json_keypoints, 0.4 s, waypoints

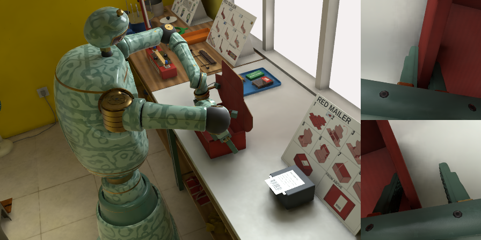R 485 -136 821, 41 -23 -88, -9 -97 22, 51. L 458 120 813, 14 0 -99, 3 -100 0, 9. Base. Camera 109 -1281 1845, 12 81 -58, 96 -24 -13
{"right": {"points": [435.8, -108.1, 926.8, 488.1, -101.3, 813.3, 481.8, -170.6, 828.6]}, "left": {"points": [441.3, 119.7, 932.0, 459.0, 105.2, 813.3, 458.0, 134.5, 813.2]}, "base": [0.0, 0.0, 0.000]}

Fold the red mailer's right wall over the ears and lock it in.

{"right": {"points": [438.8, -108.2, 910.3, 490.4, -105.1, 796.5, 483.2, -172.7, 812.8]}, "left": {"points": [440.9, 123.4, 928.1, 457.4, 111.5, 809.4, 457.1, 131.5, 809.1]}, "base": [0.0, -0.1, -0.001]}
